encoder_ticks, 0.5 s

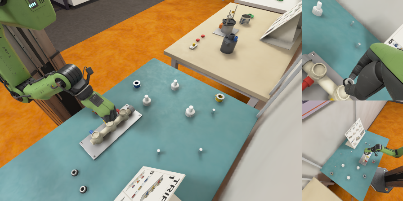R joints -3 8 124 -85 14, 450 -205 96, 0 0 -100, 98 -19 0, 3, tips 16 34 124, 16 59 125, 7 45 64, -10 42 57. Torso joints 814. Base. Camera 741 -488 641, -22 59 -77, 95 31 -4
2019,2144,3456,1080,2212,3,16,34,124,16,59,125,7,45,64,-10,42,57,814,0,0,2048

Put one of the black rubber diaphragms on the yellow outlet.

2017,2145,3458,1079,2212,0,17,40,122,17,53,123,7,45,64,-10,42,58,814,0,0,2048
